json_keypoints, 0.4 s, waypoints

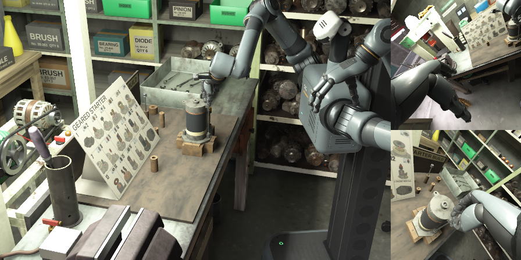R 494 -74 1026, 1 -5 -100, 14 -99 5, 5, tips 16 37 124, 24 58 124, 6 58 124, -14 43 56. L 207 421 1249, 0 1 -100, -100 0 0, 96, tips 17 13 122, 29 -106 123, 6 -107 125, -18 -107 121. Base. Camera 675 1584 1848, -7 -87 -49, -100 8 -1
{"right": {"points": [492.9, -68.6, 1146.4, 492.1, -61.8, 1025.9, 495.6, -86.7, 1027.1], "thumb": [16.2, 36.5, 123.7], "index": [24.5, 58.0, 124.3], "middle": [5.6, 58.3, 124.4], "ring": [-13.5, 42.6, 56.2]}, "left": {"points": [207.9, 420.6, 1369.3, 149.4, 421.4, 1249.5, 265.4, 421.4, 1249.1], "thumb": [16.9, 12.7, 122.0], "index": [29.1, -106.0, 123.5], "middle": [5.6, -106.9, 124.6], "ring": [-18.0, -107.0, 121.0]}, "base": [0.0, 0.0, 0.000]}

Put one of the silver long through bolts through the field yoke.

{"right": {"points": [493.3, -68.0, 1146.2, 491.6, -55.4, 1025.5, 496.5, -91.4, 1027.2], "thumb": [16.0, 29.7, 123.9], "index": [25.2, 64.5, 124.4], "middle": [5.6, 65.1, 124.6], "ring": [-13.5, 42.1, 58.2]}, "left": {"points": [208.1, 420.9, 1369.1, 149.6, 421.7, 1249.4, 265.6, 421.7, 1248.9]}}
